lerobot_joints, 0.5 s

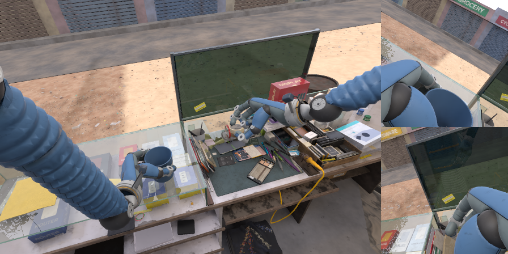R joints 123 34 29 108 -16 19 16, 765 -124 306, 15 71 -68, 98 -18 2, 27, tips 30 38 176, 31 112 178, 10 70 120, -18 64 106. L joints 117 10 4 112 -18 58 62, 772 184 220, 47 -70 -53, -83 -56 0, 93, tips 27 -17 198, 37 -136 200, 7 -136 200, -22 -132 194. Torso joints 367. Camera 205 153 806, 78 -14 -61, -24 -97 -8
{"right_j1.pos": 122.8, "right_j2.pos": 34.4, "right_j3.pos": 28.7, "right_j4.pos": 108.4, "right_j5.pos": -16.0, "right_j6.pos": 19.2, "right_j7.pos": 16.0, "right_grip.pos": 18, "right_thumb_x.pos": 29.6, "right_thumb_y.pos": 37.9, "right_thumb_z.pos": 176.0, "right_index_x.pos": 30.6, "right_index_y.pos": 111.7, "right_index_z.pos": 178.2, "right_middle_x.pos": 10.2, "right_middle_y.pos": 69.9, "right_middle_z.pos": 119.5, "right_ring_x.pos": -18.3, "right_ring_y.pos": 64.3, "right_ring_z.pos": 106.3, "left_j1.pos": 117.4, "left_j2.pos": 9.9, "left_j3.pos": 4.5, "left_j4.pos": 112.1, "left_j5.pos": -18.3, "left_j6.pos": 57.9, "left_j7.pos": 62.0, "left_grip.pos": 61, "left_thumb_x.pos": 26.5, "left_thumb_y.pos": -16.9, "left_thumb_z.pos": 197.8, "left_index_x.pos": 36.6, "left_index_y.pos": -135.6, "left_index_z.pos": 199.9, "left_middle_x.pos": 7.2, "left_middle_y.pos": -136.2, "left_middle_z.pos": 199.8, "left_ring_x.pos": -21.8, "left_ring_y.pos": -131.8, "left_ring_z.pos": 193.7, "t1.pos": 367.3}

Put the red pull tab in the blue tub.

{"right_j1.pos": 122.8, "right_j2.pos": 34.4, "right_j3.pos": 28.7, "right_j4.pos": 108.5, "right_j5.pos": -16.1, "right_j6.pos": 19.2, "right_j7.pos": 16.0, "right_grip.pos": 17, "right_thumb_x.pos": 29.6, "right_thumb_y.pos": 37.8, "right_thumb_z.pos": 175.9, "right_index_x.pos": 30.5, "right_index_y.pos": 111.8, "right_index_z.pos": 178.2, "right_middle_x.pos": 10.2, "right_middle_y.pos": 69.9, "right_middle_z.pos": 119.7, "right_ring_x.pos": -18.3, "right_ring_y.pos": 64.3, "right_ring_z.pos": 106.5, "left_j1.pos": 116.4, "left_j2.pos": 9.6, "left_j3.pos": 4.2, "left_j4.pos": 111.8, "left_j5.pos": -18.0, "left_j6.pos": 58.7, "left_j7.pos": 62.3, "left_grip.pos": 51, "left_thumb_x.pos": 26.9, "left_thumb_y.pos": -28.2, "left_thumb_z.pos": 197.7, "left_index_x.pos": 36.5, "left_index_y.pos": -129.4, "left_index_z.pos": 199.9, "left_middle_x.pos": 7.0, "left_middle_y.pos": -131.9, "left_middle_z.pos": 199.6, "left_ring_x.pos": -21.5, "left_ring_y.pos": -130.2, "left_ring_z.pos": 193.5, "t1.pos": 367.3}
